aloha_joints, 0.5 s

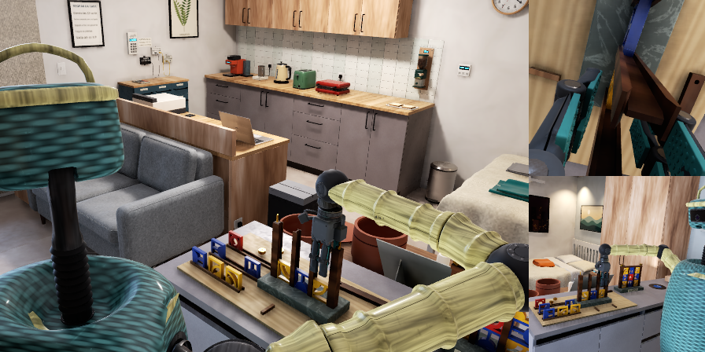R joints 119 64 67 113 103 88 -9, 656 -349 159, 0 1 -100, 83 -56 -1, 40. Torso joints 689. Base. Camera -429 -320 821, 93 12 -36, 15 -99 4
[2.080, 1.119, 1.174, 1.981, 1.801, 1.544, -0.156, 0.35, 0.689, 0.000, 0.000, 0.000]

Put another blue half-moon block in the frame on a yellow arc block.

[2.104, 1.114, 1.218, 1.962, 1.837, 1.601, -0.160, 0.35, 0.690, 0.000, 0.000, 0.000]
